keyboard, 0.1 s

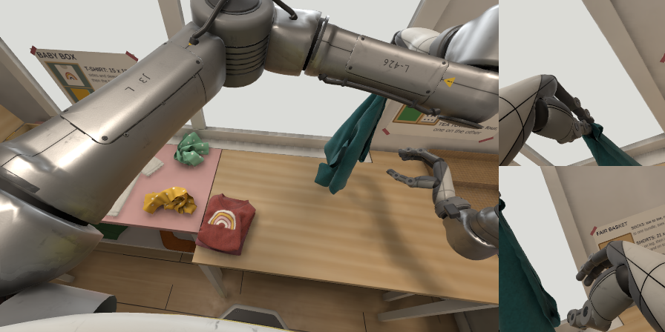R 421 486 393, -56 38 73, 60 -42 68, 47, tips 13 19 134, 25 82 135, 7 82 135, -11 83 131. L 318 268 464, -3 93 37, 8 37 -92, 0, tips 18 -49 134, 27 -59 137, 3 -50 133, -11 -49 131. Base. Head 9 52. Camera 1604, 0 79 62, 100 0 0

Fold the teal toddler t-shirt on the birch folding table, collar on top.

R> a2 f1 w1 e2 j2 L> d2 f1 q1
